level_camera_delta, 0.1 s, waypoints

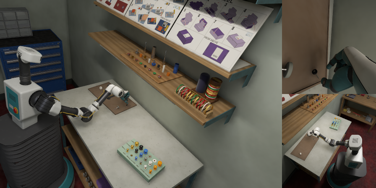R 19 1129 1499, 56 83 5, -9 -1 100, 14, tips 15 26 125, 15 67 126, 7 44 74, -10 40 66, -22 39 60. Base. Camera 1189, 7 57 82, 99 -13 0

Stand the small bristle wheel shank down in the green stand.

R499520500501502501499t500500500i500501500m500500500r500500500l500501500 B500500500
